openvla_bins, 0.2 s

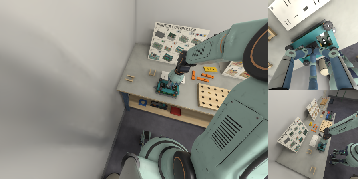R 269 -40 668, 1 45 89, 23 87 -44, 6, tips 0 -13 144, 9 5 143, -9 5 143. Base. Camera 669, 0 -45 -89

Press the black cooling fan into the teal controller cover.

128 129 130 128 128 128 36 128 128 128 128 128 128 128 128 128 128 128 128
